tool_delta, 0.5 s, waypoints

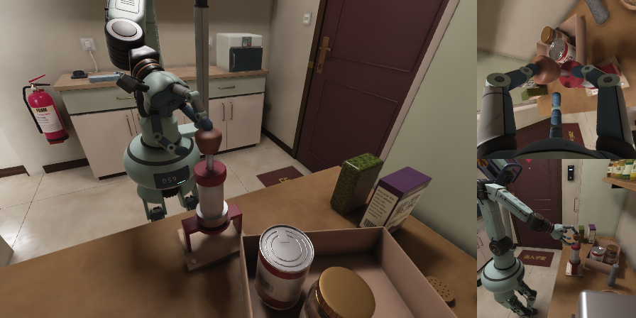R -71 196 372, 63 55 -55, -42 84 36, 59, tips 0 -42 148, 30 18 147, -31 17 146. Camera 474, 1 55 84, 100 -3 0

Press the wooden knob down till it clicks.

R500476513497499500489t500522494i503502500m497502500
